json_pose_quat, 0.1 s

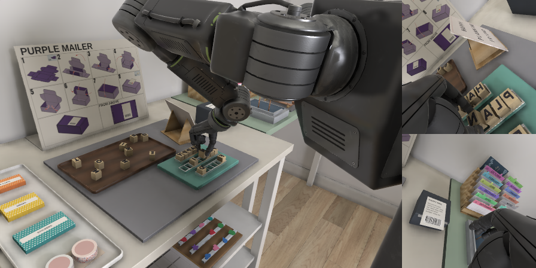R 552 -135 1050, 0 0 -100, 100 0 0, 81, tips 13 -10 103, 18 89 104, 3 90 105, -11 90 102, -24 88 86. L 444 136 856, -1 0 -100, -87 -49 1, 8, tips 13 -24 104, 13 -52 105, 6 -37 53, -8 -35 47, -18 -35 43. Base. Camera -247 459 1275, 82 -37 -43, -37 -92 9
{"right": {"position": [0.552, -0.135, 1.050], "rotation": [0.001, -0.708, -0.707, 0.001], "gripper": 0.081, "thumb": [0.013, -0.010, 0.103], "index": [0.018, 0.089, 0.104], "middle": [0.003, 0.090, 0.105], "ring": [-0.011, 0.090, 0.102], "little": [-0.024, 0.088, 0.086]}, "left": {"position": [0.444, 0.136, 0.856], "rotation": [0.002, 0.864, -0.503, -0.005], "gripper": 0.008, "thumb": [0.013, -0.024, 0.104], "index": [0.013, -0.052, 0.105], "middle": [0.006, -0.037, 0.053], "ring": [-0.008, -0.035, 0.047], "little": [-0.018, -0.035, 0.043]}, "base": [0.000, 0.000, 0.000]}

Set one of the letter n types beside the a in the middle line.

{"right": {"rotation": [0.000, -0.708, -0.707, 0.001]}, "left": {"position": [0.444, 0.136, 0.844], "rotation": [0.003, 0.865, -0.502, -0.007], "gripper": 0.000, "thumb": [0.013, -0.036, 0.101], "index": [0.015, -0.040, 0.101], "ring": [-0.009, -0.035, 0.047], "little": [-0.018, -0.034, 0.044]}}
